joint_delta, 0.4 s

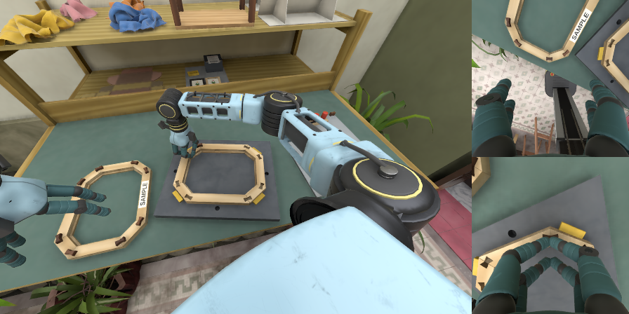R joints 75 31 -81 76 77 -87 106, 555 -161 924, 2 1 -100, 46 -89 0, 0, tips 18 -7 129, 19 5 129, -19 6 129, -19 -6 129. L joints 105 49 -86 120 -74 98 -18, 384 147 1107, 0 0 -100, 0 -100 0, 112, tips 19 66 131, 19 -66 131, -19 -66 131, -19 66 131. Torso joints 734. Base. Head -39 52. Camera 112 -47 1428, 48 -39 -79, -62 -78 0

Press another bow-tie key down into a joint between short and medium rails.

R520503514511515465504500t500497503i500505503m500504502r500496502 L499501500501499499500500 B500500500
